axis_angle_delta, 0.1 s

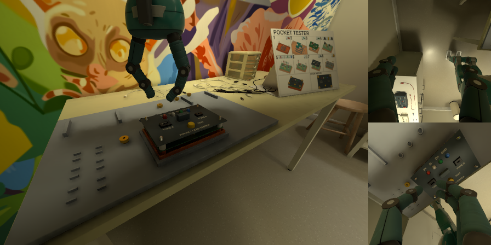R 414 -139 127, 1 1 -100, -63 -77 -1, 26, tips 0 -22 146, 12 21 146, -12 21 147. L 338 506 386, 0 0 -100, 0 -100 0, 126, tips 0 75 145, 12 -74 147, -12 -74 147. Base. Head -31 31. Camera 175 -47 206, 73 -44 -51, -52 -86 0

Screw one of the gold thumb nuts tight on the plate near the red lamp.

right position: 0.7 1.9 -0.3; rotation: -0.01 -0.02 1.00 23.5; gripper: 2.6; thumb: 0.0 0.0 0.0; index: 0.0 0.0 0.0; middle: 0.0 0.1 0.0
left position: 0.0 0.0 0.0
base: 0.0 0.0 0.0
head: 0.1 0.0
